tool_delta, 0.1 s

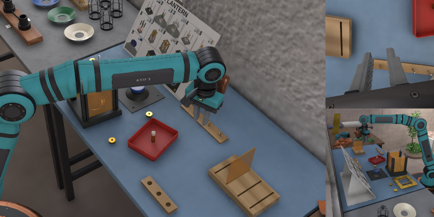R 166 1095 1065, 0 100 0, -85 0 53, 22. Base. Camera 2105, 3 70 71, 100 -4 0

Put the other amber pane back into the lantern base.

R507419509501500521500 B500500500
